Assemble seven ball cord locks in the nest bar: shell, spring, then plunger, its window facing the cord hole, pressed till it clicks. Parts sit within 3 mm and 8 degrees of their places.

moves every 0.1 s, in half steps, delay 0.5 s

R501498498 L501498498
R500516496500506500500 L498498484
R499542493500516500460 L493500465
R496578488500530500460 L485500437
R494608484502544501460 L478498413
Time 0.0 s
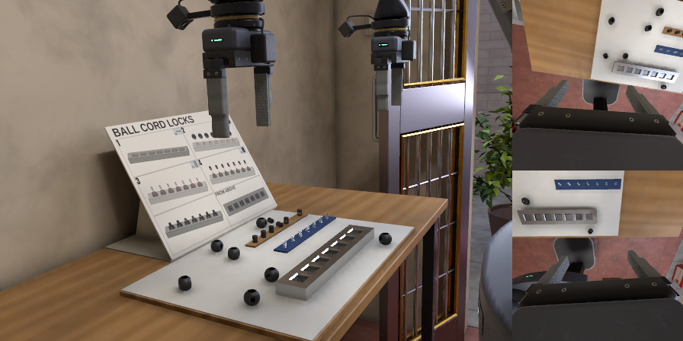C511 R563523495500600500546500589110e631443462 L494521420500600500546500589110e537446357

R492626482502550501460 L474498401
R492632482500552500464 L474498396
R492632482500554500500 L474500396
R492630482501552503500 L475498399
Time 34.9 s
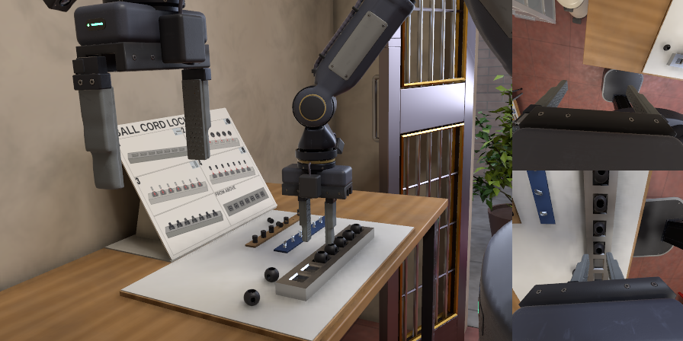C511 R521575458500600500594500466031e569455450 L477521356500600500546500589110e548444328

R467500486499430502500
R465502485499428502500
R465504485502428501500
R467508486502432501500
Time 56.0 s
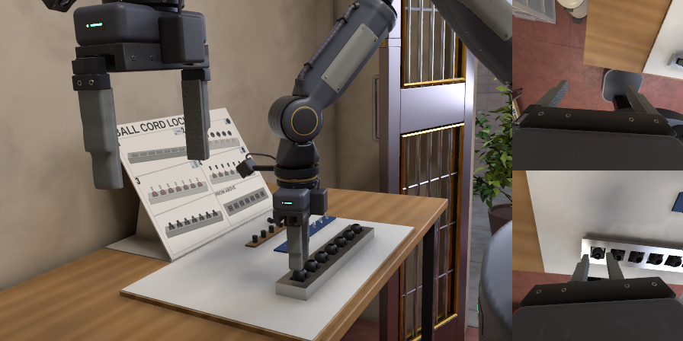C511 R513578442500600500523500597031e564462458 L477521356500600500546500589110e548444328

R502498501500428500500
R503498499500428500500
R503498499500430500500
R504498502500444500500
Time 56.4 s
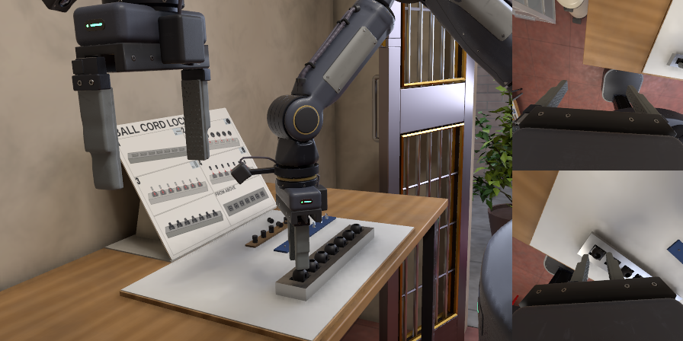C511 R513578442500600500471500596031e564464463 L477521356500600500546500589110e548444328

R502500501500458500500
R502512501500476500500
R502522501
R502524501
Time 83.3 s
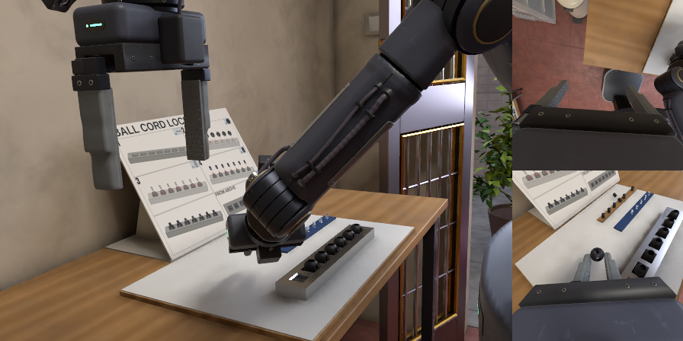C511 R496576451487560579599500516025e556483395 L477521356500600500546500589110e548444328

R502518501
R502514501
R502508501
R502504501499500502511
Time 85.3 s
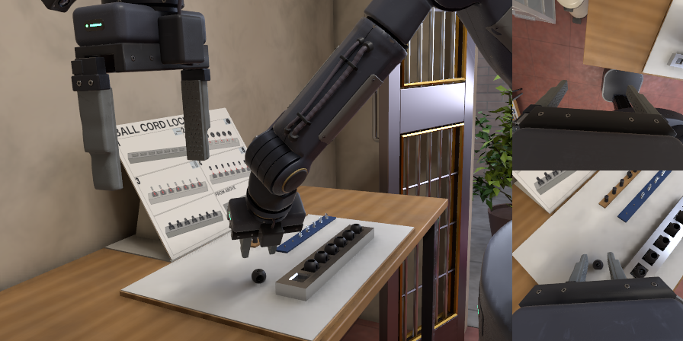C511 R496574456483579558596500529036e558467416 L477521356500600500546500589110e548444328

R500496589475438470500
R499500591478438465500
R501520576483446469500
R500544556488458476500
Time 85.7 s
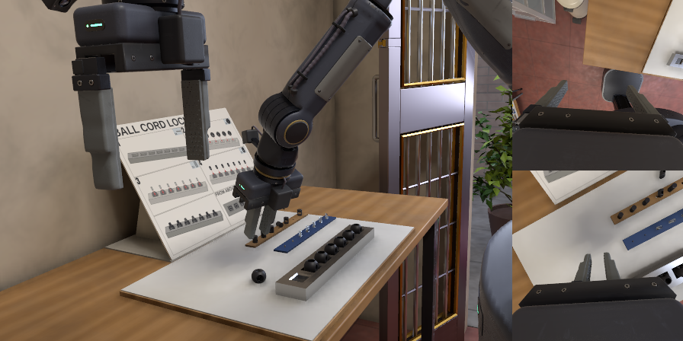C511 R495574473476593528576499566023e563462457 L477521356500600500546500589110e548444328

R503544534494474484500
R504522512
hold
R503498499
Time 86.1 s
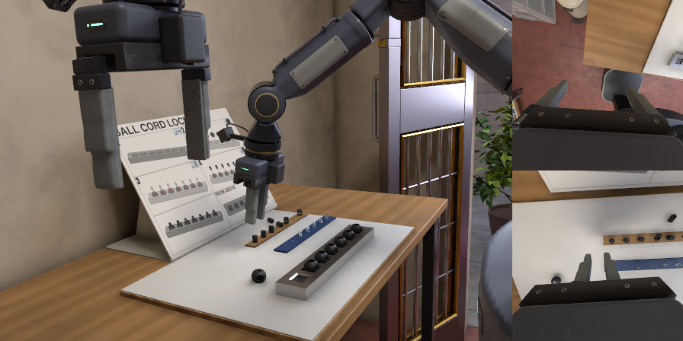C511 R494574491491600505541499591023e565476482 L477521357500600500546500589110e548444328

hold
hold
R500498500
hold
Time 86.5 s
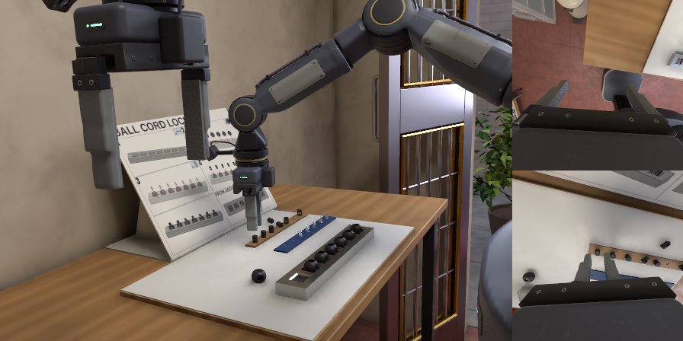C511 R495581497500600500526500597023e562483485 L477521357500600500546500589110e548444328

R500498500
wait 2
R501510498500496500500
R501524498
R503528499500496500500
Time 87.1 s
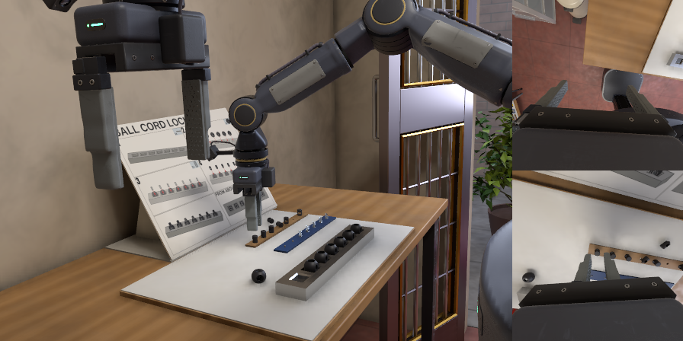C511 R494580497500600500526500597023e562483485 L477521356500600500546500589110e548444328

R502520501
R502510501
R502506501
R503502499
hold
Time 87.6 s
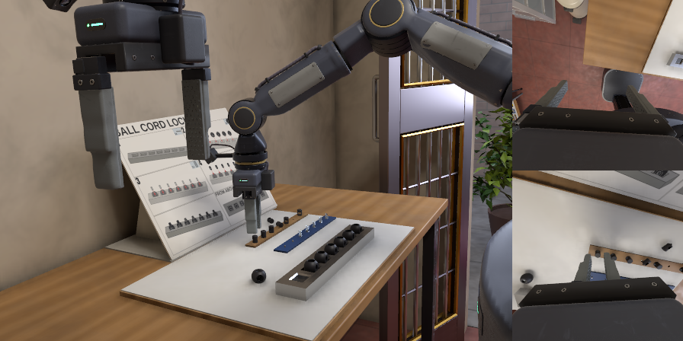C511 R494584497500600500524500597023e561485485 L477521356500600500546500589110e548444328

R503498499500500500484
hold
hold
hold
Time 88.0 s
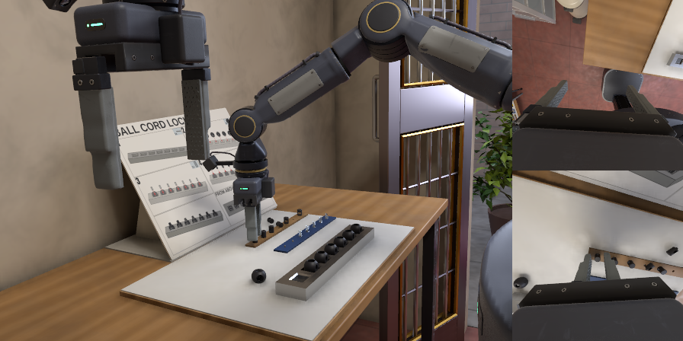C511 R494586497500600500524500597023e560486486 L477521356500600500546500589110e548444328

hold
hold
hold
hold
hold
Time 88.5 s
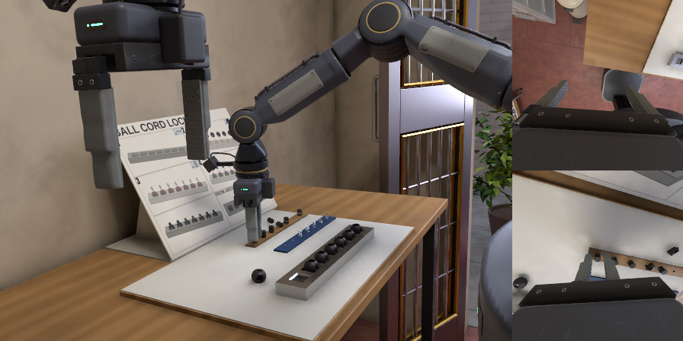C511 R494586497500600500524500597011e560486485 L477521356500600500546500589110e548444328

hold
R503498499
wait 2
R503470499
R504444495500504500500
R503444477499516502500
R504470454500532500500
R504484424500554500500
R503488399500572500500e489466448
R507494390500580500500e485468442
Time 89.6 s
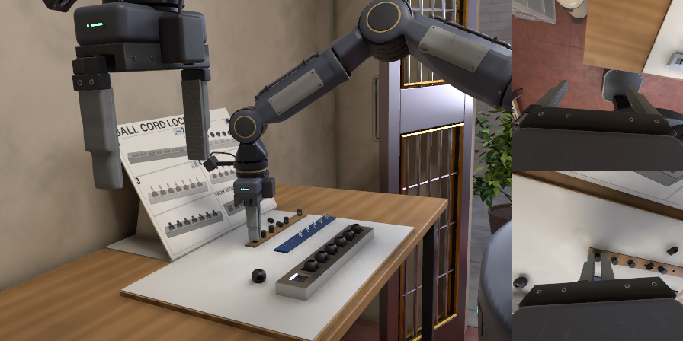C511 R495583497500600500524500597010e562483485 L477521357500600500546500589110e548444328

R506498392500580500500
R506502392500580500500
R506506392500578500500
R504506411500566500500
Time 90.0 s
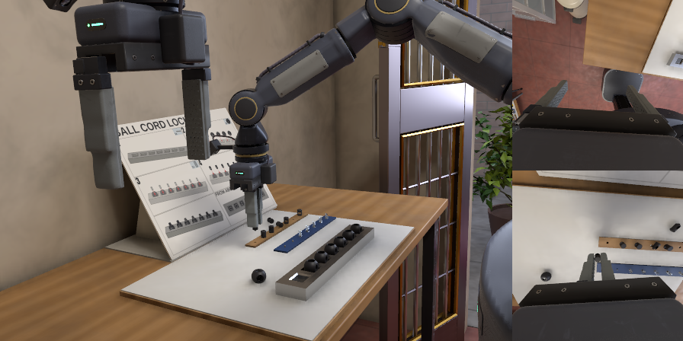C511 R495576485500600500551500586011e561476477 L477521356500600500546500589110e548444328

R505502437500548500500
R503500467499526502500
R503500488
R502500501498502499500
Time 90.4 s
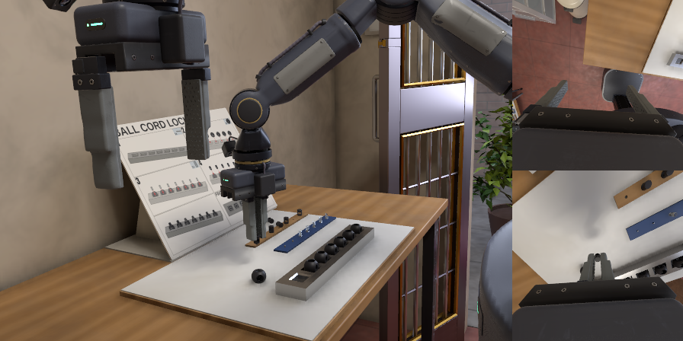C511 R496577463500600500589500545010e558470462 L477521356500600500546500589110e548444328

hold
R502498501500500500500
R503500499
R502506501
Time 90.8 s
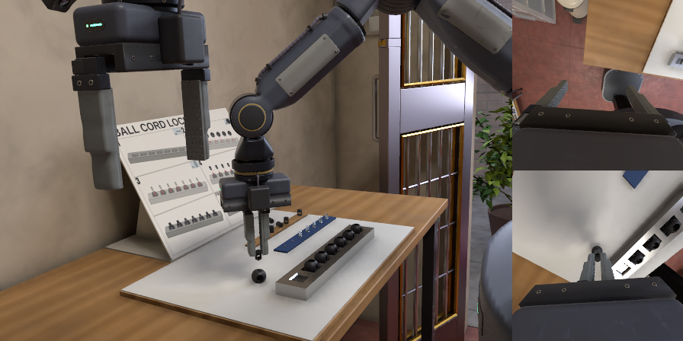C511 R496577451500600500599500517010e557468456 L477521356500600500546500589110e548444328

R502516501
R502518501
R504514502
R504506502
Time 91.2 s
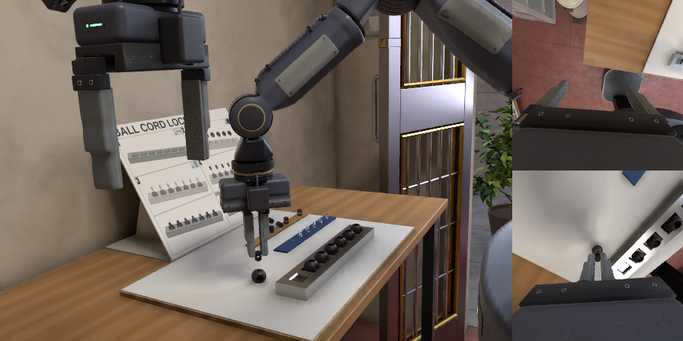C511 R496577451500600500599500517010e557469456 L477521356500600500546500589110e548444328

R502504501
hold
R502502501
hold
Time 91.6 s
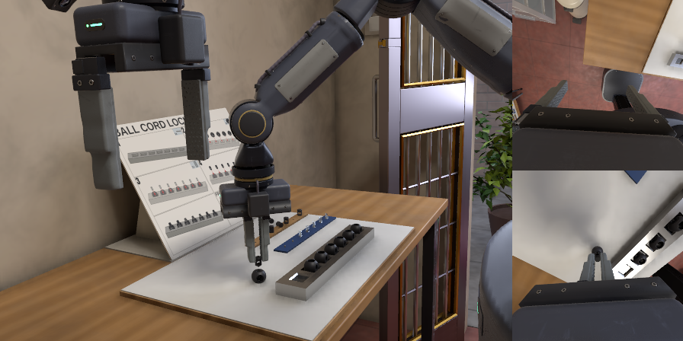C511 R496580451500600500599500517010e555470456 L477521356500600500546500589110e548444328

hold
R502500501
hold
hold
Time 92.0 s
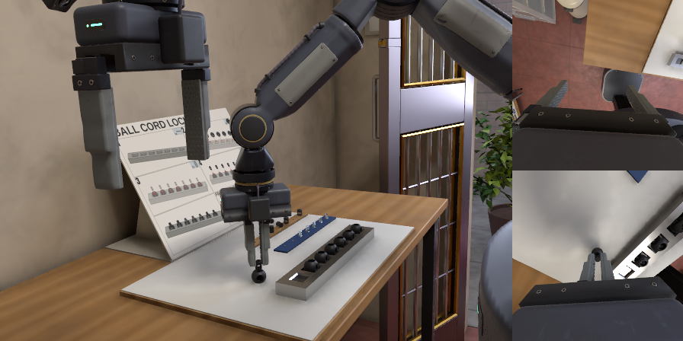C511 R496581451500600500599500517010e555471456 L477521356500600500546500589110e548444328

hold
hold
hold
hold
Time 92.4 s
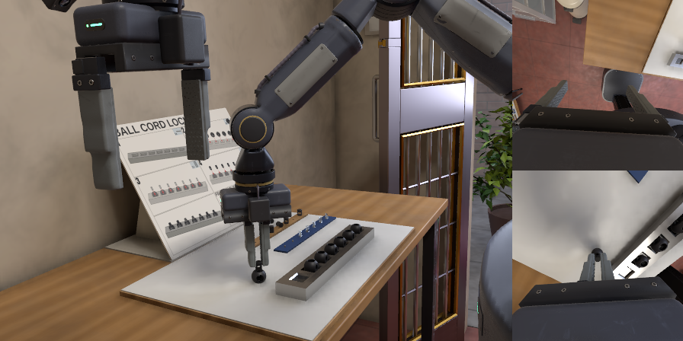C511 R496582451500600500599500517010e555471456 L477521356500600500546500589110e548444328

R502500501
hold
hold
hold
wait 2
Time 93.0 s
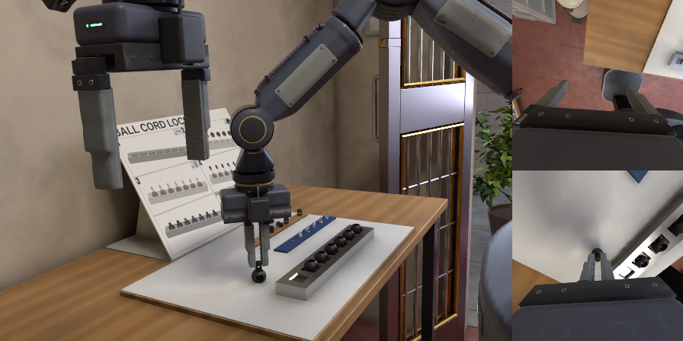C511 R496582451500600500599500517010e555471456 L477521356500600500546500589110e548444328

hold
R502500501
R502500501500502500500
R503502499
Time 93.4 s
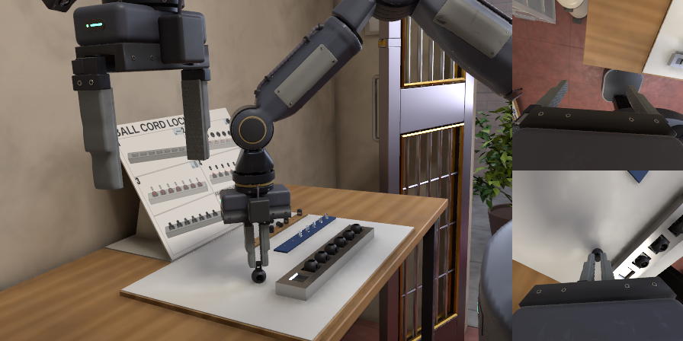C511 R496582452500600500599500517010e554471456 L477521356500600500546500589110e548444328

hold
R503502497
hold
R504502495
hold
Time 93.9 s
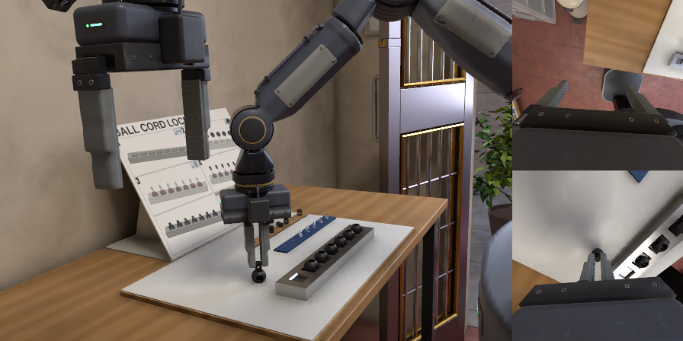C511 R496582452500600500599500516010e554471456 L477521356500600500546500589110e548444328

R504502495
hold
R503500497
hold
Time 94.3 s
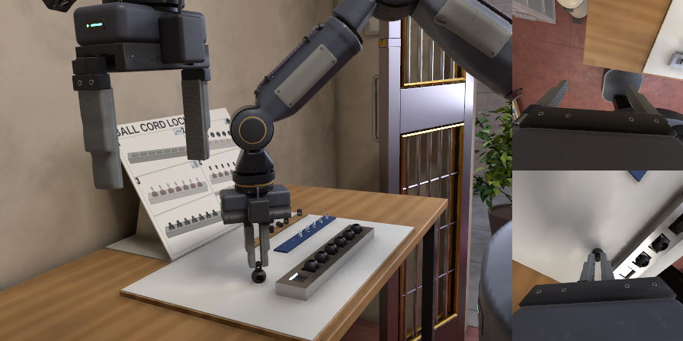C511 R496582451500600500599500516010e554471455 L477521356500600500546500589110e548444328

hold
R503502499
hold
hold
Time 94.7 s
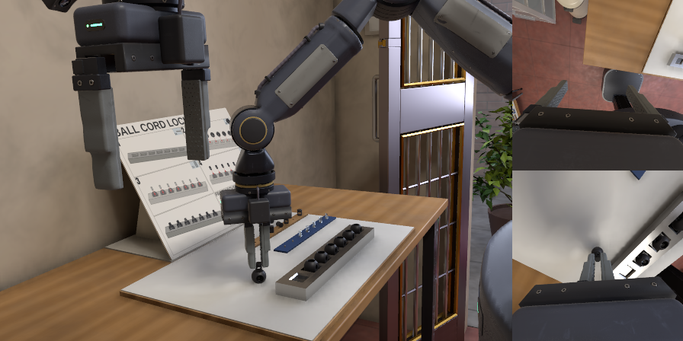C511 R496582450500600500599500516010e554471455 L477521356500600500546500589110e548444328

R503498499499500502500
R503494499
R502488501
R501480503
R500476506
R499478508
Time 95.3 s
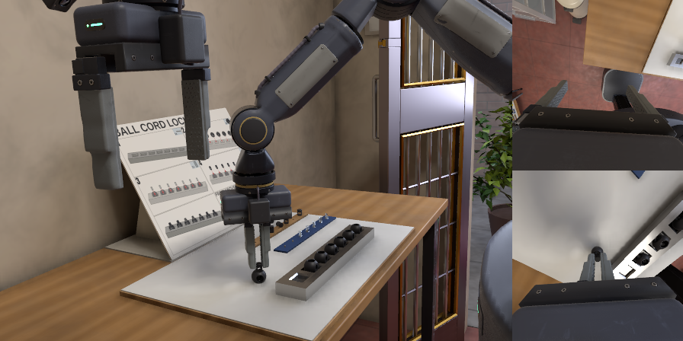C511 R496582450500600500599500516010e555471455 L477521356500600500546500589110e548444328

hold
hold
R504498502
hold
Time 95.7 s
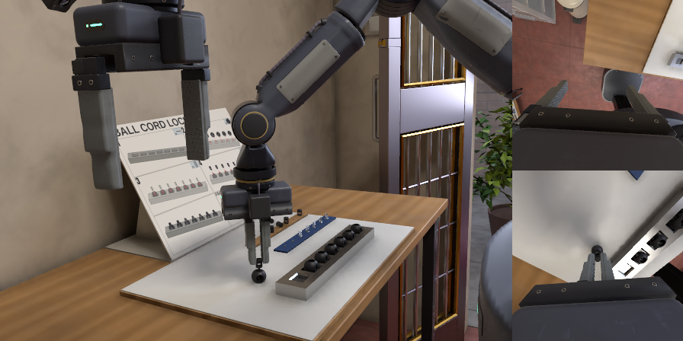C511 R496579451499600500599501516010e556469455 L477521356500600500546500589110e548444328

R502500501
R502508501
R501514503
R503516503
R502512501
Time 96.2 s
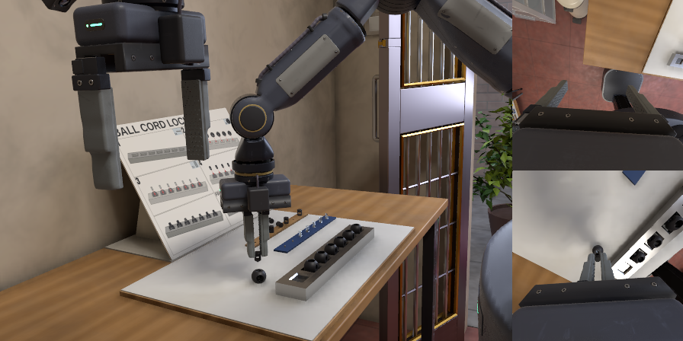C511 R496577451499600500599501516010e557468456 L477521356500600500546500589110e548444328

R502508501
R502504501
hold
R504502502
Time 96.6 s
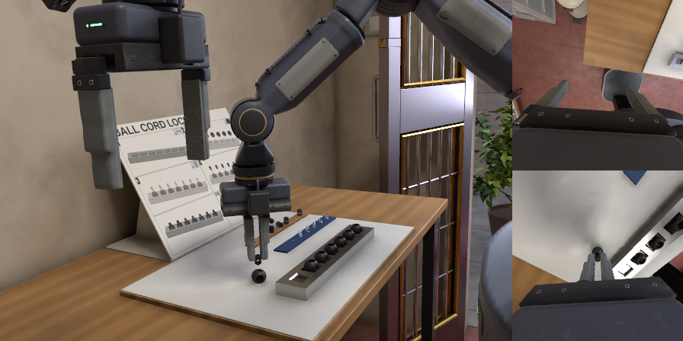C511 R496580452500600500599500516010e556470456 L477521356500600500546500589110e548444328

hold
hold
R501500498
hold
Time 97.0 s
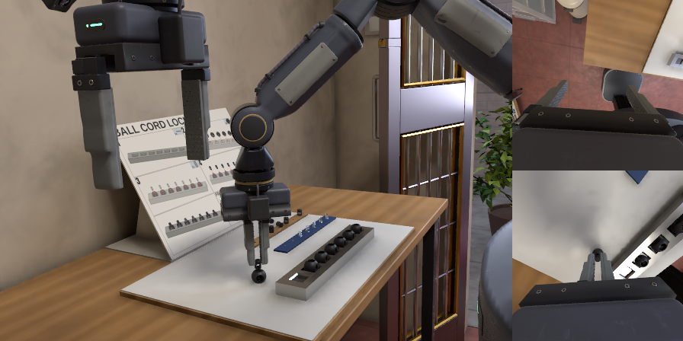C511 R496581452499600500599501516010e555471456 L477521356500600500546500589110e548444328

hold
hold
hold
R504498502501498498500
